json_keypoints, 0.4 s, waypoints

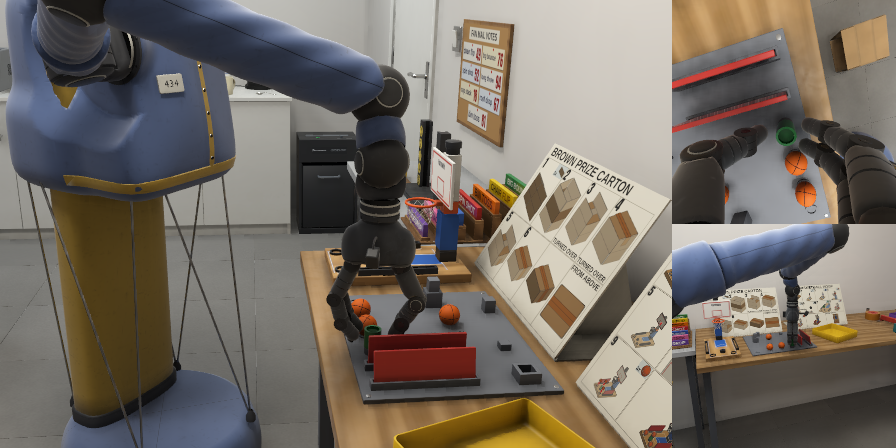R 843 -343 46, 0 0 -100, -95 -31 0, 42, tips 0 -33 177, 15 32 178, -15 31 178. Base. Camera 1294 -1224 534, -49 82 -31, 86 52 2
{"arm": {"points": [843.3, -342.7, 166.0, 872.4, -333.5, 45.9, 813.4, -352.8, 46.2], "thumb": [0.0, -33.0, 176.7], "index": [15.2, 31.9, 178.1], "middle": [-15.2, 31.3, 178.3]}, "base": [0.0, 0.0, 0.000]}

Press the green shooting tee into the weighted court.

{"arm": {"points": [843.0, -342.5, 158.0, 872.2, -333.5, 38.0, 813.6, -352.8, 38.1], "thumb": [0.0, -32.6, 176.7], "index": [15.2, 32.0, 178.1], "middle": [-15.2, 31.4, 178.2]}, "base": [0.6, -0.4, 0.000]}
